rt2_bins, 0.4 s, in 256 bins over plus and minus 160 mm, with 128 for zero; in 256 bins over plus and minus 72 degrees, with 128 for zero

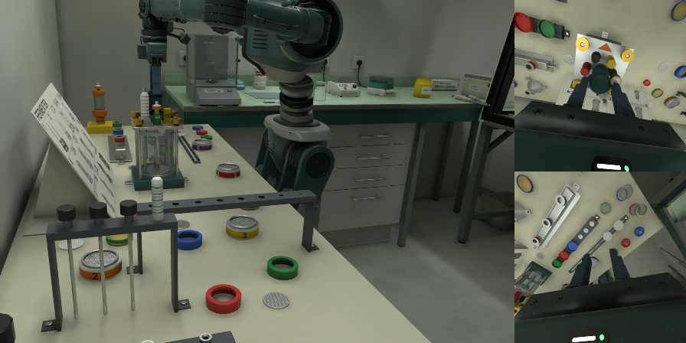R 359 -417 330, 0 0 -100, -53 -85 0, 34. L 438 97 270, 1 0 -100, -1 100 0, 43. Base. Camera 569 1323 449, -32 -89 -32, -95 32 5

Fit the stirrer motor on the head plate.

0 128 128 128 128 128 128 176 119 166 153 128 127 136 156 128 128 128
